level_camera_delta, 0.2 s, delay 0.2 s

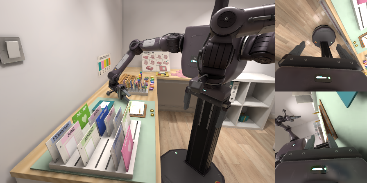R -53 407 908, 62 21 -76, 0 97 26, 44. L 227 243 422, 6 98 17, -61 -10 78, 110. Base. Camera 465, 1 36 93, 100 -3 0

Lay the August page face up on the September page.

R492500512500500500500 L500500500500500500500 B500500500
